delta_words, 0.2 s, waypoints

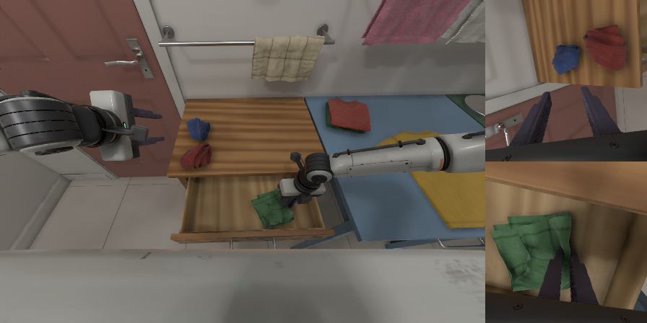R 169 601 210, -8 100 -1, 99 8 9, 12. L -244 330 339, 5 70 71, 2 71 -70, 51. Base. Head 0 56. Camera 1329, 0 83 56, 100 0 0

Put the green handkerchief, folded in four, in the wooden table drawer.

R right 12 down 1 away 2 tipright 1 close 4 L right 0 B500500500 E500499
